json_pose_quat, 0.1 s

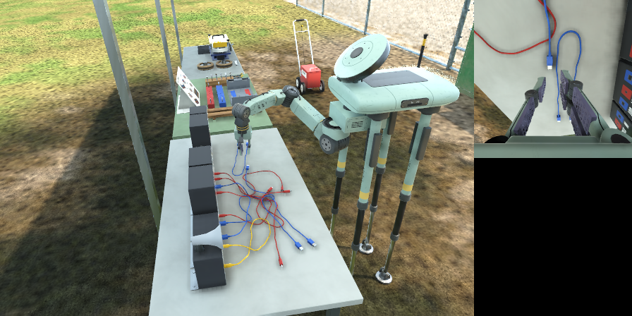R 671 -108 935, -4 -14 -99, 96 -28 0, 26. Base. Camera 831 1345 1808, -7 -85 -53, -99 12 -7
{"arm": {"position": [0.671, -0.108, 0.935], "rotation": [0.044, 0.797, 0.600, -0.058], "gripper": 0.026}, "base": [0.000, 0.000, 0.000]}

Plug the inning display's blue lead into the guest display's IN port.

{"arm": {"position": [0.671, -0.104, 0.927]}}
